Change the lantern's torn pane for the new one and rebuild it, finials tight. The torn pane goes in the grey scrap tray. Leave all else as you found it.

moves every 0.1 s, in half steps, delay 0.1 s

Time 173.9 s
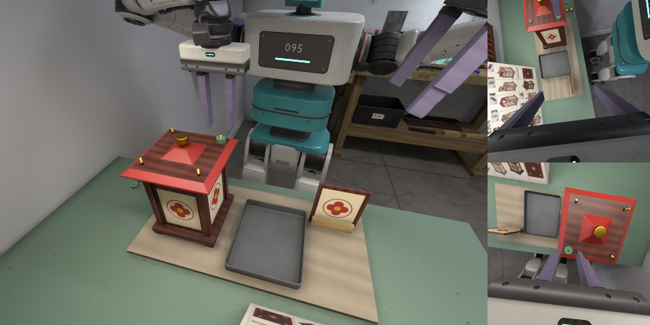C538 R483566372500600500403500525041e429510424 L566538350470595509528500596128e644511374

R500500500
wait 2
R500510500500500500492
R500520500
R500532500
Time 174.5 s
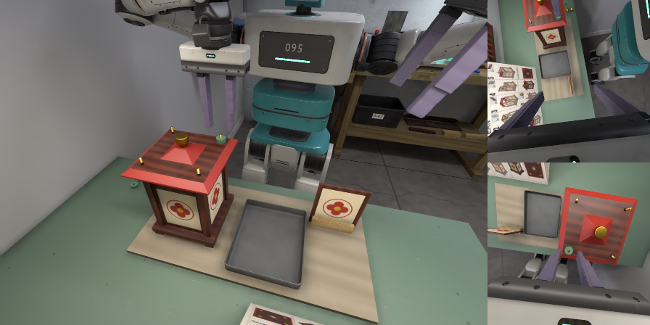C538 R483568372500600500403500525041e429510424 L566538350470595509528500596128e644511374

R500540500
R500534500
R500522500
R500512500
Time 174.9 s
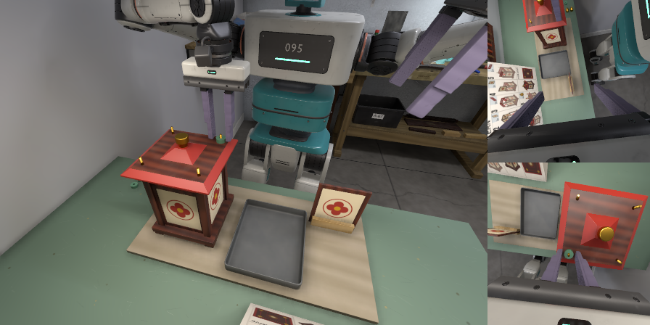C538 R483575372500600500403500525033e428514423 L566538350470595509528500596128e644511374

hold
hold
R500498500500500500484
hold
hold
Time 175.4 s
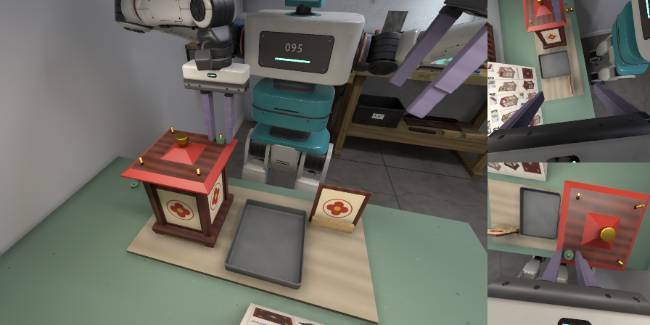C538 R483576372500600500403500525033e428514423 L566538350470595509528500596128e644511374

hold
hold
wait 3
R500488500
R500474500
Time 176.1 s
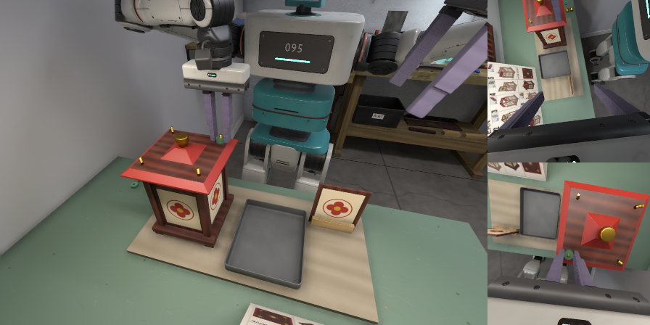C538 R483575372500600500403500525023e428513423 L566538350470595509528500596128e644511374

R498460501
R491454505
R467466520
R443486537
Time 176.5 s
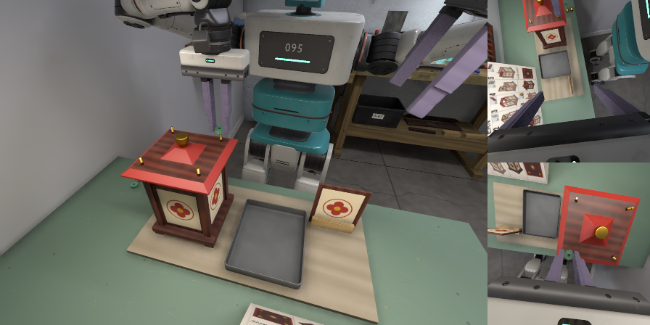C538 R481567373500600500403500525023e426511426 L566538350470595509528500596128e644511374

R417504552
R402516562
R398522567e444530597
R398526567e453532601
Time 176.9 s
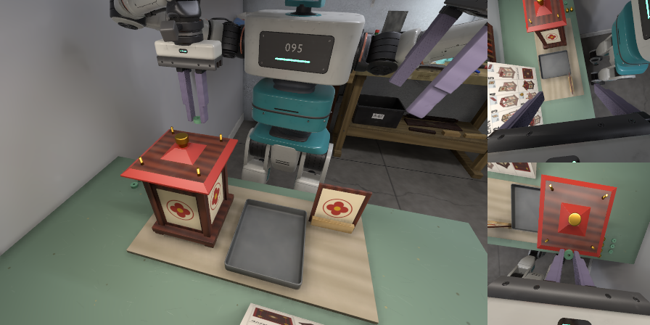C538 R465568383501600499403501525023e417515439 L566538350470595509528500596128e644511374

R401536565
R405550560
R414566554
R424582548
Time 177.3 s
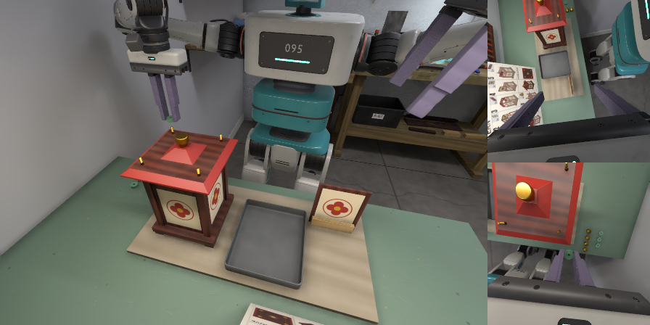C538 R441577398501600499403501525023e407527467 L566538350470595509528500596128e644511374

R433594543
R439600539
R441602538
R441602538
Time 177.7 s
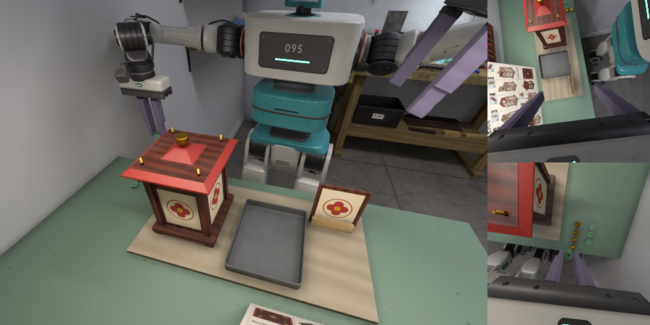C538 R427598408501600500403500525023e406536481 L566538350470595509528500596128e644511374

R442602535
R442600535
R448598534
R458592528
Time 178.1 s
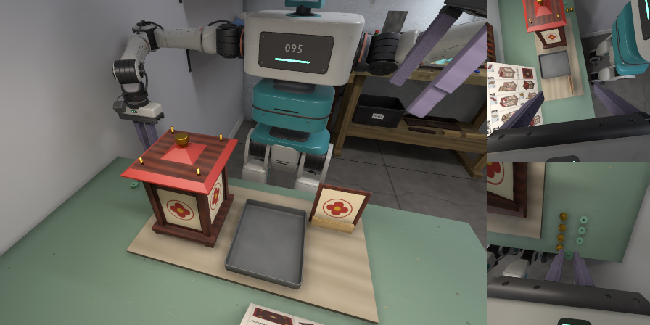C538 R414621416501600500403500525023e408540490 L566538350470595509528500596128e644511374

R474572516
R490550506
R498532501
R500520500500500500515
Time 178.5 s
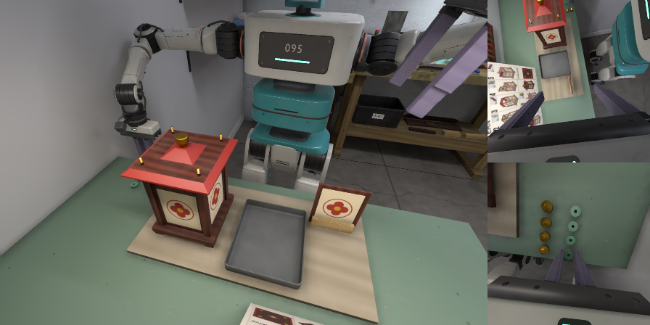C538 R410635419500600500403500525023e407541489 L566538350470595509528500596128e644511374

hold
R502502499
hold
hold
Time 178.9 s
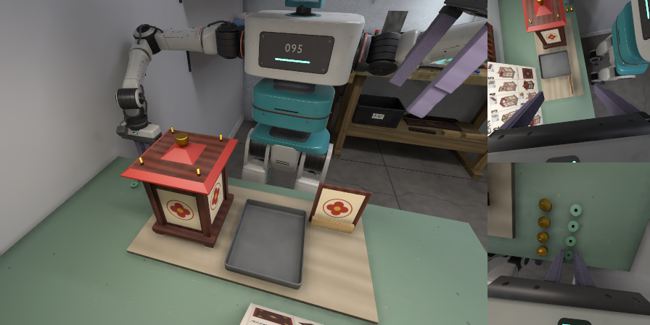C538 R409637419500600500403500525026e407542489 L566538350470595509528500596128e644511374

hold
R500500500
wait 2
R500486500
R500472500
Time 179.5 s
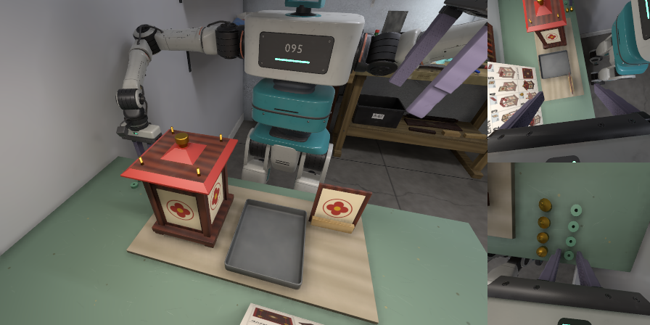C538 R410636419500600500403500525038e407542489 L566538350470595509528500596128e644511374

R504452495
R510438489500500500512
R522424475
R532416464e493484474
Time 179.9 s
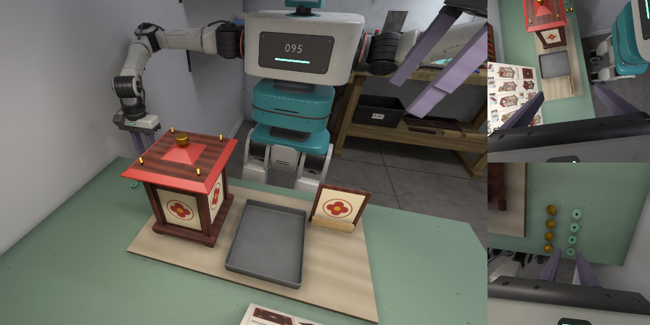C538 R412623416500600500403500525038e408540490 L566538350470595509528500596128e644511374

R540406455e491478459 Le501496502
R543398451e492476449
R544396450e493476441
R547396450e497464437
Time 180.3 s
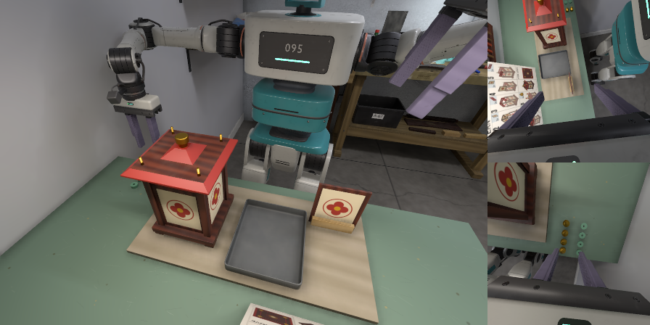C538 R421601406500600500403500525050e406535480 L566538350470595509528500596128e644510375

R547396450e500462430
R546394449e505458427
R550400447e512450423
R553406440500500500500
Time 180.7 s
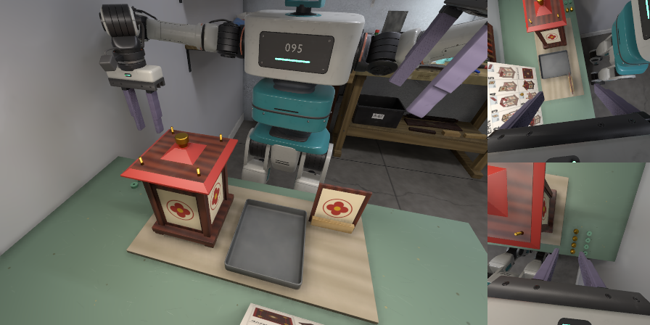C538 R432578395500600500403500525050e407526464 L566538350470595509528500596128e644510375

R563424429
R572444419
R580460412
R582470411
